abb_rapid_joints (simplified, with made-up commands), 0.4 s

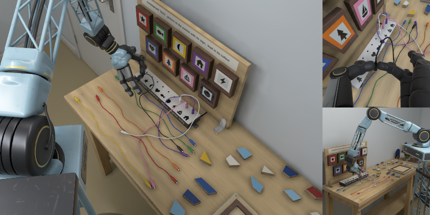R joints 11 64 1 96 -62 50 -107, 648 -294 141, -24 -63 -73, -88 46 -11, 4, tips 0 -15 158, 30 95 176, 0 12 161, -30 95 176. Torso joints 822. Base. Camera -302 -284 1156, 60 -6 -80, -10 -99 0
MoveAbsJ [10.9,64.0,0.7,96.0,-61.7,50.2,-106.6], v10, fine, tool0;
g_MoveTo 3.9;
Set_thumb [0.0,-15.5,158.0];
Set_index [30.3,94.8,176.1];
Set_middle [0.0,11.7,160.9];
Set_ring [-30.3,94.6,176.1];
Set_torso [821.8];
Set_base [0.0,0.0,0.0];

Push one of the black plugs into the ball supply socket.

MoveAbsJ [7.3,74.2,-8.7,90.8,-68.4,61.6,-105.7], v300, fine, tool0;
g_MoveTo 0.0;
Set_thumb [0.0,3.7,144.3];
Set_index [30.3,94.9,176.0];
Set_middle [0.0,-17.9,139.1];
Set_ring [-30.3,94.7,176.0];
